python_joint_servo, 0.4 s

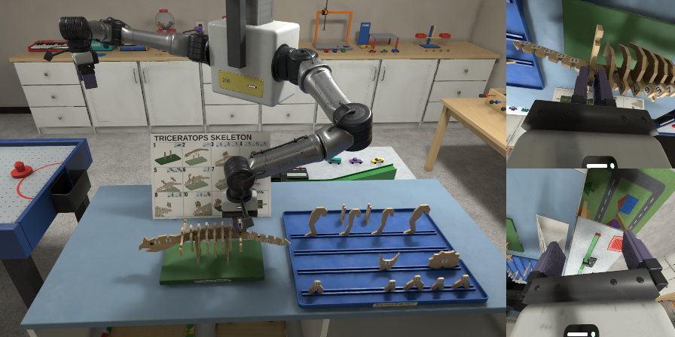R joints 106 68 -90 108 -80 102 -116, 463 -388 420, 0 0 -100, -40 -91 0, 94. L joints 78 53 -97 96 81 -75 -98, 529 317 152, 0 0 -100, 61 -79 0, 13. Torso joints 453. Base. Camera 1126 765 813, -70 -47 -53, -56 83 0
right.servo_j([1.849, 1.191, -1.567, 1.877, -1.390, 1.786, -2.019])
right.gripper.move(0.094)
left.servo_j([1.361, 0.922, -1.686, 1.672, 1.410, -1.309, -1.708])
left.gripper.move(0.013)
torso.move(0.453)
base.move(0.000, 0.000, 0.000)

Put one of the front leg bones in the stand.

right.servo_j([1.850, 1.191, -1.566, 1.877, -1.389, 1.787, -2.019])
left.servo_j([1.421, 1.019, -1.654, 1.791, 1.444, -1.386, -1.581])
left.gripper.move(0.024)
